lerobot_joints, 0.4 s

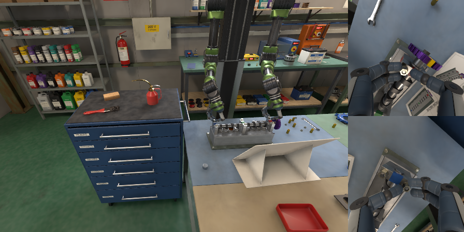R joints 14 -2 88 33 -63 120, 485 -267 158, -2 -1 -100, -80 -60 2, 11, tips 0 -14 129, 12 12 130, -12 15 131. L joints -23 1 85 -34 -63 -119, 489 106 158, -2 0 -100, 88 48 -2, 15, tips 0 16 129, 12 -15 131, -12 -16 131. Torso joints 841. Base. Camera 1364 -581 802, -83 4 -56, 6 100 -2
{"right_j1.pos": 13.8, "right_j2.pos": -2.2, "right_j3.pos": 87.9, "right_j4.pos": 33.2, "right_j5.pos": -63.3, "right_j6.pos": 120.1, "right_grip.pos": 9, "right_thumb_x.pos": 0.0, "right_thumb_y.pos": -14.3, "right_thumb_z.pos": 128.9, "right_index_x.pos": 11.5, "right_index_y.pos": 12.4, "right_index_z.pos": 130.4, "right_middle_x.pos": -11.5, "right_middle_y.pos": 15.1, "right_middle_z.pos": 131.0, "left_j1.pos": -22.9, "left_j2.pos": 0.5, "left_j3.pos": 84.9, "left_j4.pos": -33.7, "left_j5.pos": -63.4, "left_j6.pos": -119.0, "left_grip.pos": 12, "left_thumb_x.pos": 0.0, "left_thumb_y.pos": 16.2, "left_thumb_z.pos": 129.4, "left_index_x.pos": 11.5, "left_index_y.pos": -15.4, "left_index_z.pos": 130.8, "left_middle_x.pos": -11.5, "left_middle_y.pos": -15.5, "left_middle_z.pos": 130.9, "t1.pos": 840.6, "forward.pos": 0.0, "left.pos": 0.0, "turn_left.pos": 0.0}

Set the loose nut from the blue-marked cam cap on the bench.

{"right_j1.pos": 9.1, "right_j2.pos": -5.3, "right_j3.pos": 90.6, "right_j4.pos": 13.2, "right_j5.pos": -47.2, "right_j6.pos": 159.4, "right_grip.pos": 4, "right_thumb_x.pos": 0.0, "right_thumb_y.pos": -12.4, "right_thumb_z.pos": 128.5, "right_index_x.pos": 11.5, "right_index_y.pos": 7.8, "right_index_z.pos": 130.8, "right_middle_x.pos": -11.5, "right_middle_y.pos": 7.3, "right_middle_z.pos": 130.5, "left_j1.pos": -18.3, "left_j2.pos": -2.8, "left_j3.pos": 87.9, "left_j4.pos": -13.5, "left_j5.pos": -47.0, "left_j6.pos": -158.7, "left_grip.pos": 2, "left_thumb_x.pos": 0.0, "left_thumb_y.pos": 8.0, "left_thumb_z.pos": 129.4, "left_index_x.pos": 11.5, "left_index_y.pos": -13.3, "left_index_z.pos": 130.3, "left_middle_x.pos": -11.5, "left_middle_y.pos": -7.3, "left_middle_z.pos": 130.9, "t1.pos": 840.6, "forward.pos": 0.2, "left.pos": 0.0, "turn_left.pos": 0.0}
